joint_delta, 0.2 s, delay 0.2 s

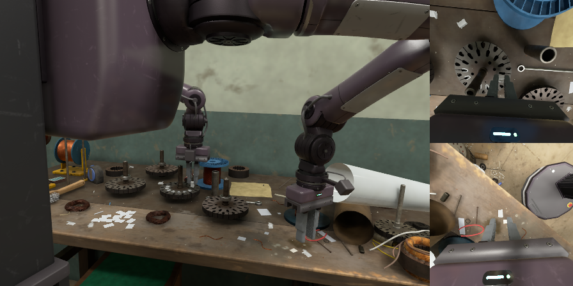R joints 88 70 -120 113 -61 -12 74, 368 -324 809, 0 0 -100, -82 57 0, 24. L joints 89 12 -116 69 -65 8 162, 543 72 831, 0 0 -100, 21 -98 0, 12. Torso joints 747. Base. Camera -259 -356 1123, 90 39 -17, 40 -92 3

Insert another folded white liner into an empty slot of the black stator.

R472505491480533487489500 L489497496481511501488497 B500500500
